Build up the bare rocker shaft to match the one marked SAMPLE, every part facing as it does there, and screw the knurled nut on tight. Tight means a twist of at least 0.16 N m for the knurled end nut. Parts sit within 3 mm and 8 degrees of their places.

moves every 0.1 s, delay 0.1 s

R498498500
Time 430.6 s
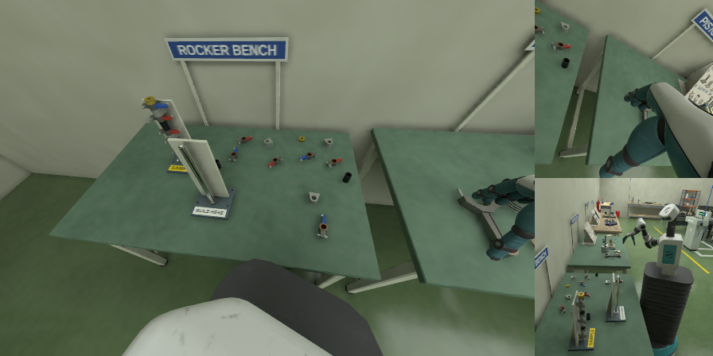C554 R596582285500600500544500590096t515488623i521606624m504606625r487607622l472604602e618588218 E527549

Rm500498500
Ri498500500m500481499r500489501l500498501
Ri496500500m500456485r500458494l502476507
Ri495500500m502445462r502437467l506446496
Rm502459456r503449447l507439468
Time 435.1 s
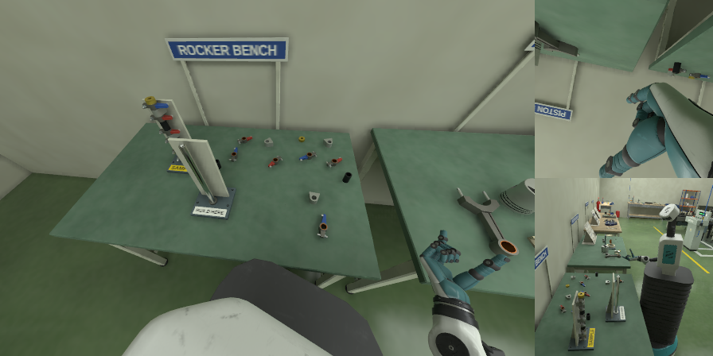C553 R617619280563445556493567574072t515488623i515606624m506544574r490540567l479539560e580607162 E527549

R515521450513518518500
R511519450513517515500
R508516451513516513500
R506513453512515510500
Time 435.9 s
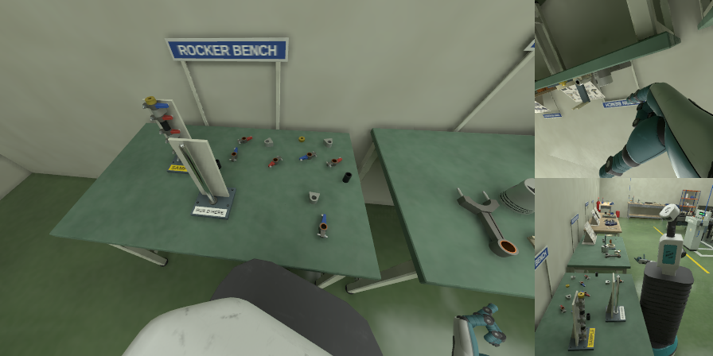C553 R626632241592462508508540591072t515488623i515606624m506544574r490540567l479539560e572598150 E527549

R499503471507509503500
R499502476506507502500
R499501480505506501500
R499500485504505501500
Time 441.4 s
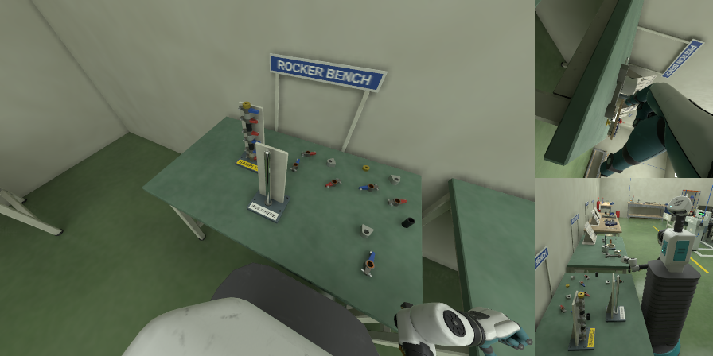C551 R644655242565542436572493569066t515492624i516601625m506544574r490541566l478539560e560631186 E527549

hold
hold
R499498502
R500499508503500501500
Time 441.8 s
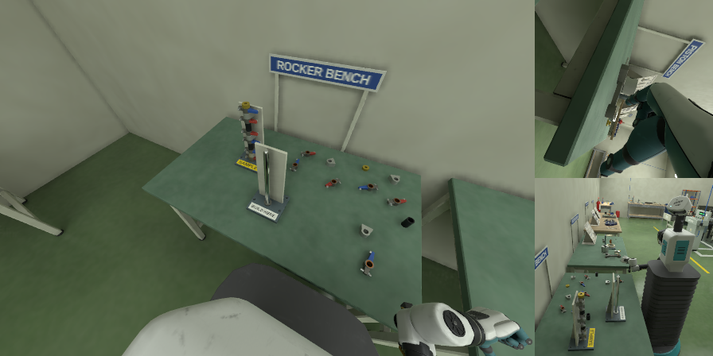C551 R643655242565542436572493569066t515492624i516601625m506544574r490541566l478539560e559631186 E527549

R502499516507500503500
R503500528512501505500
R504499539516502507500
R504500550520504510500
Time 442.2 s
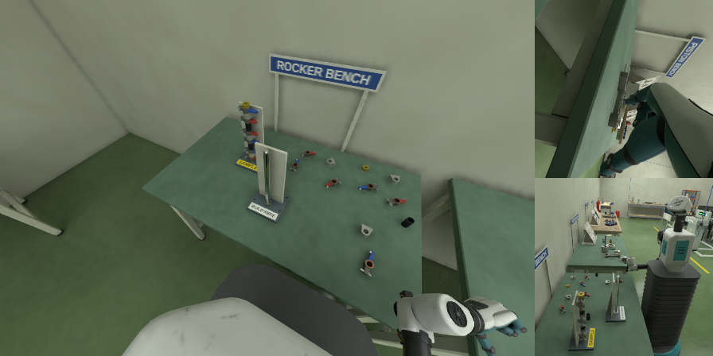C551 R644656250562553441573488567066t515492624i516601625m506544574r490541566l478539560e560633191 E527549

R504501557522506513500
R503502560522508514500
R502502561522508515500
R500502562521508515500
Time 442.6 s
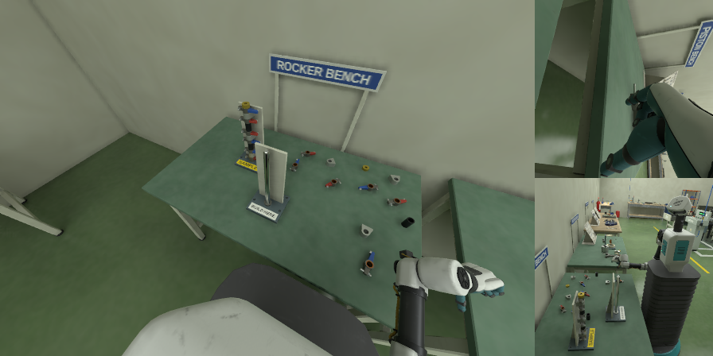C551 R645658274545578456582484555066t515492624i516601625m506544574r490541566l478539560e561637212 E527549

R499502561520508514500
R498502561518508513500
R498501560518508512500
R498500560518508511500
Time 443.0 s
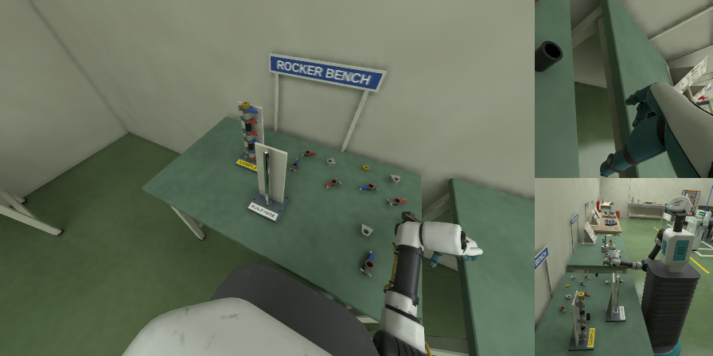C551 R644661303520596479591489539066t515492624i516601625m506544574r490541566l478539560e565632240 E527549

R498500560519508510500
R497499559519509509500
R497498559520509508500
R496499558520509507500
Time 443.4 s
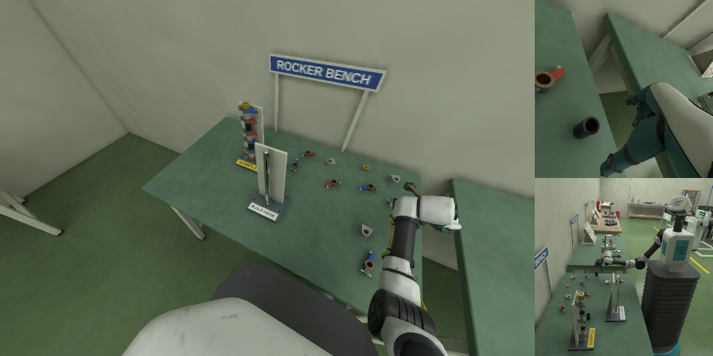C552 R642662326506600500596494527066t515492624i516601625m506544574r490541566l478539560e568626253 E527549

R495499556520509507500
R495500548518508506500
R496501538515507505500
R496504525511505503500
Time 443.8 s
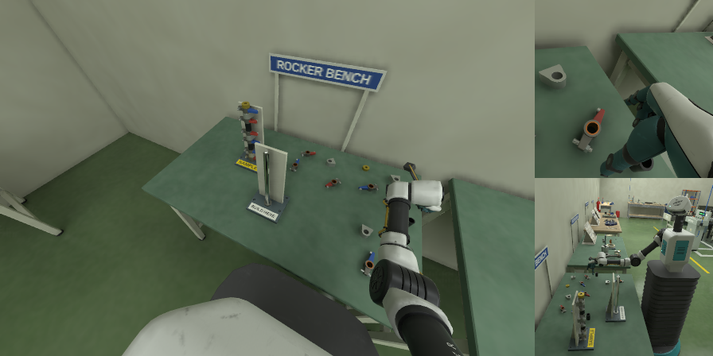C552 R640662351497596527599499512066t515492624i516601625m506544574r490541566l478539560e570614268 E527549

R496504515507503501500
R497503505503501500500
R499499501
hold
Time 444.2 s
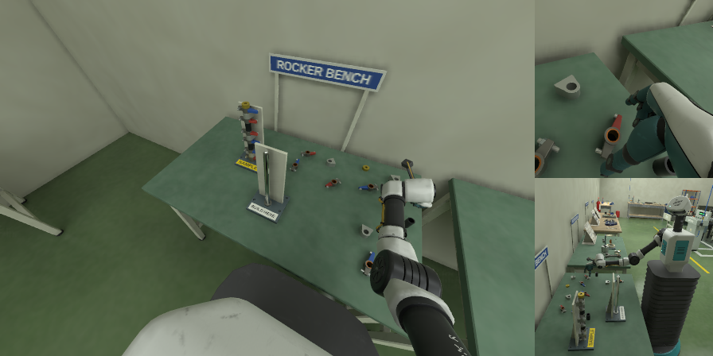C552 R639664355497594533600500510066t515492624i516601625m506544574r490541566l478539560e570612271 E527549

hold
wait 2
R499497500
R498496500
hold
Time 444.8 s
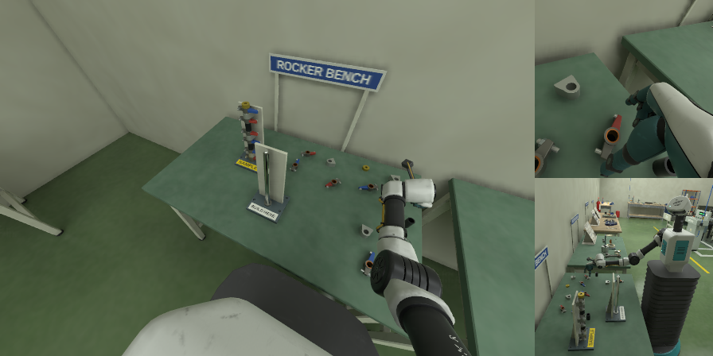C552 R639664355497594533600500510066t515492624i516601625m506544574r490541566l478539560e570612271 E527549

hold
hold
R499504500501500500500
R500511500
R500517500
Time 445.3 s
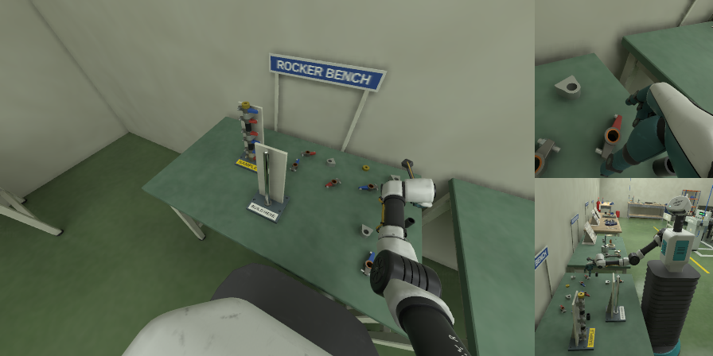C552 R639665355496594534600500510066t515492624i516601625m506544574r490541566l478539560e570612271 E527549

R500517501
R499515501
R499511501
hold
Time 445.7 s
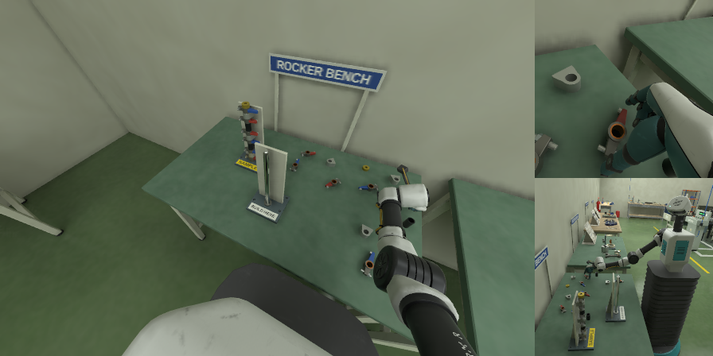C552 R640672356496594534600500510066t515492624i516601625m506544574r490541566l478539560e571609272 E527549

hold
hold
hold
hold
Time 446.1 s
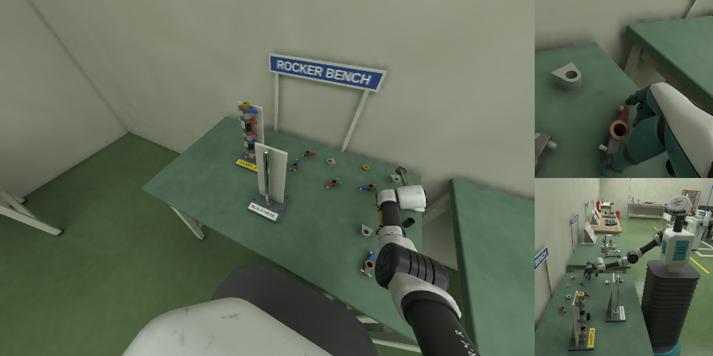C552 R640674356497594534600500510066t515492624i516601625m506544574r490541566l478539560e572608273 E527549

R498498499
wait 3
R498499500t500505500i500495500
hold
Rt500504500i500495500
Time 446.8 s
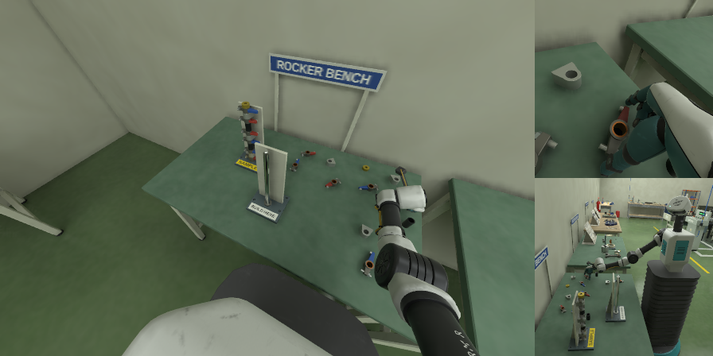C552 R639674356497594534600500510064t515493624i516600626m506544574r490541566l478539560e571608273 E527549

Rt500504500i500495500
Rt500505500i500495500
Ri500495500
Rt500501500i500499500
Rt500507501i500492501m500500499r500500499l501500499
R499496499t500515501i500485501m500500497r500500497l501500497
R499490499t501520500i501480500
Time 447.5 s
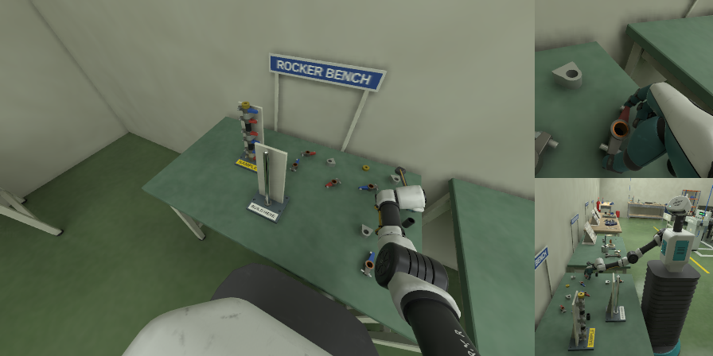C552 R639674356497594534600500510054t515499624i516593625m506544574r490541566l479539560e571608273 E527549

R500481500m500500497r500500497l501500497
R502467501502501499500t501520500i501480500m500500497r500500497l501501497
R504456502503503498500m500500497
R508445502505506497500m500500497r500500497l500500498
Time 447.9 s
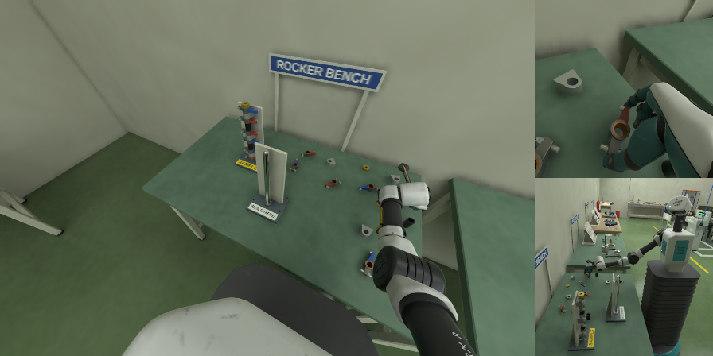C552 R640668356497594535600500509052t515501624i515591626m506544570r490540562l479539556e570610272 E527549

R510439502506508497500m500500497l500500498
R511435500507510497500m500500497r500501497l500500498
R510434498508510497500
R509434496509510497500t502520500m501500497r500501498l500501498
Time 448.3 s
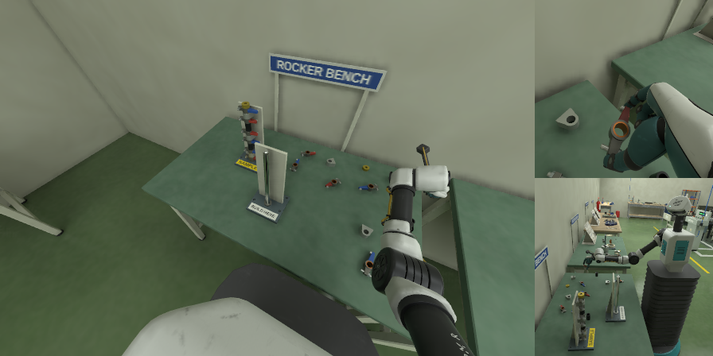C552 R645641357506590544600495496052t514501624i515591626m506544566r490541558l479540553e570610272 E527549

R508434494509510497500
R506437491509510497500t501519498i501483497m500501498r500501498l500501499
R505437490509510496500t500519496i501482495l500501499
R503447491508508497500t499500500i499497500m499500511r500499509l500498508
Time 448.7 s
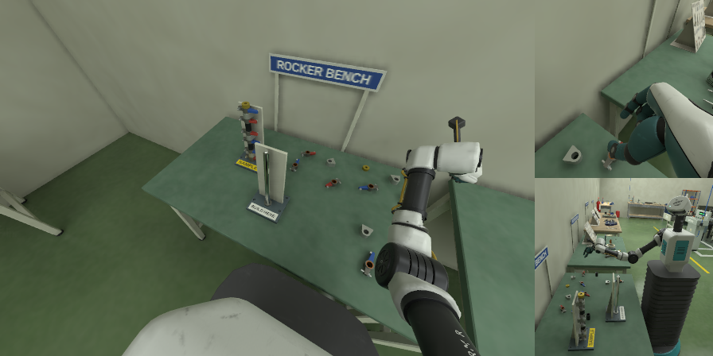C552 R649617356516583553598493483021t516521624i516570625m507544563r490542557l478541551e572608273 E527549

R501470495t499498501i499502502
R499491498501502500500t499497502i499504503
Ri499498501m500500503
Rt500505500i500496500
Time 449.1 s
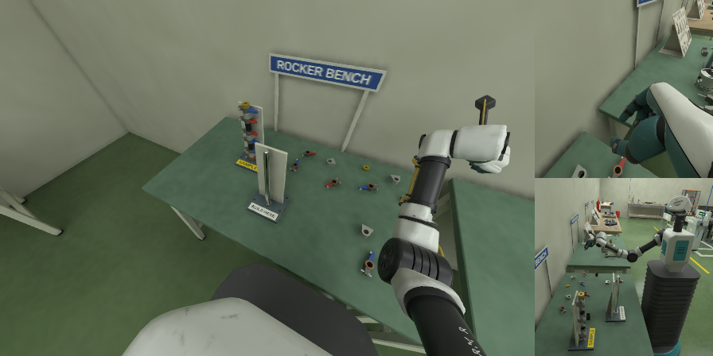C552 R650603353522579557596492475015t515525624i516566625m506544573r490540565l478539559e573606275 E527549

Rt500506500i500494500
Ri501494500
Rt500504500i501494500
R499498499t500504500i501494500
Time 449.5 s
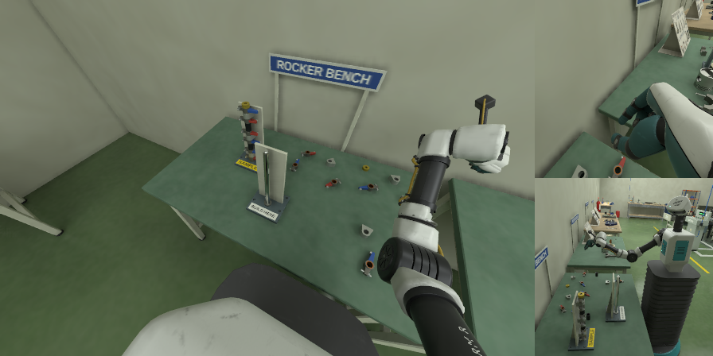C552 R650603353522579557596492474004t515532624i516559626m506543574r490541566l478539559e572605275 E527549

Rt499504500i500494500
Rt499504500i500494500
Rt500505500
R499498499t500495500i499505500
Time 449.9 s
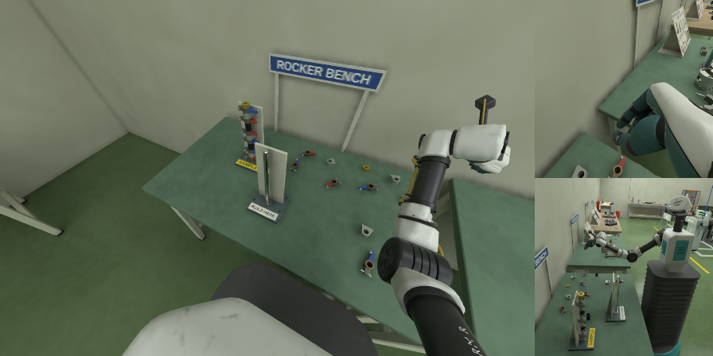C552 R650604353522579557596492474000t515536624i516553626m506543574r490541566l478539559e572605275 E527549

R502502494500502500500t500482500i498523501
R506509489500504501500t500470500i498532501
R510520482500506501500t500464500i499534500
R513530476500508501500t501473500i500532498
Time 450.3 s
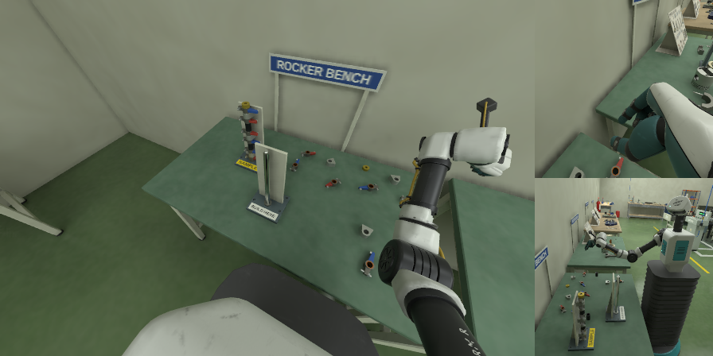C552 R652606350523579556595493471029t515516625i515576627m506543574r490541566l478539559e574608272 E527549

R516540470500509501500t500482499
R517543467500510501500
R516539469500509501500
R513532475500508501500
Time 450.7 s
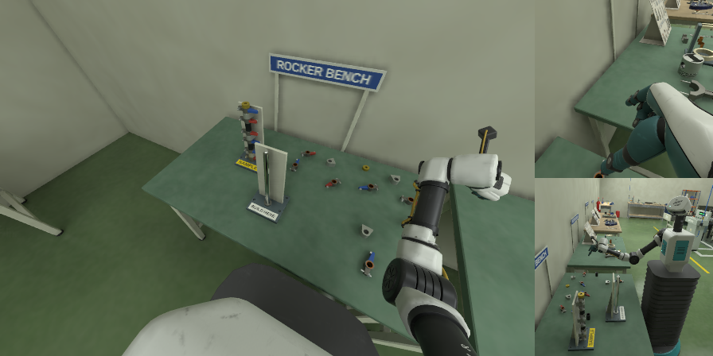C552 R660624338529580553591494459065t515492624i515601625m506543574r490541566l478539559e576616263 E527549

R508521483500506501500
R505513489500504501500
R502504495
hold
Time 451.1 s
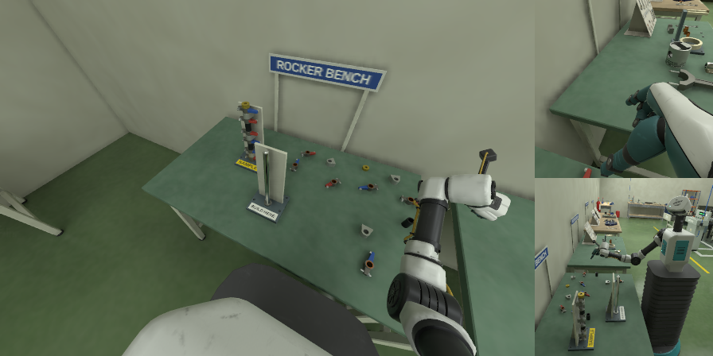C552 R664632332532580551588496452066t515492624i515601625m506543574r490541566l478539559e577617260 E527549

hold
B500500502
B502500512
B505500529
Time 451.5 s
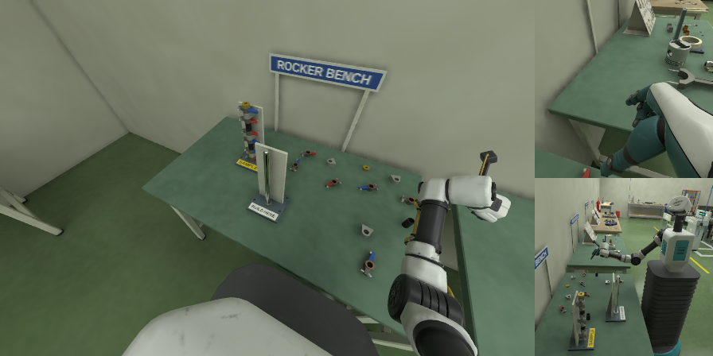C551 R664632332532580551588496452066t515492624i515601625m506543574r490541566l478539559e577618260 E527549

B509500546
B511500557
B511500561
B510500557
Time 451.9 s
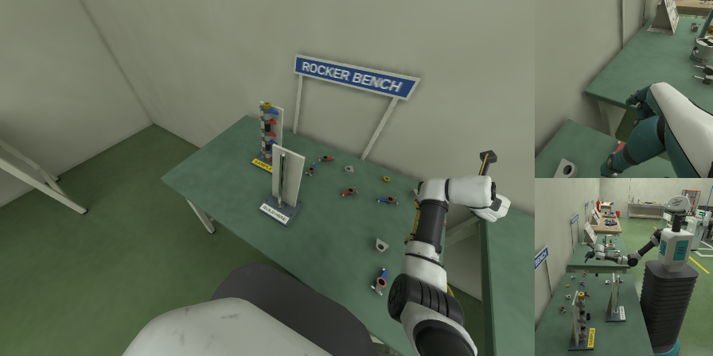C552 R664633332531580551588496452066t515492624i515601625m506543574r490541566l478539559e577617259 E527549

B508500544
B505500528
hold
hold
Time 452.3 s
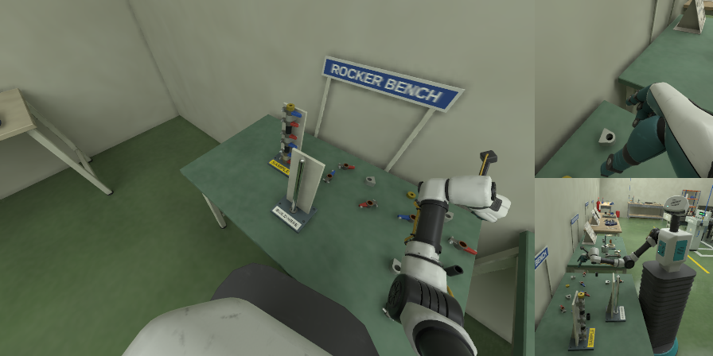C552 R664633331532580550587496452066t515492624i515601625m506543574r490541566l478539559e577618259 E527549

hold
hold
hold
hold
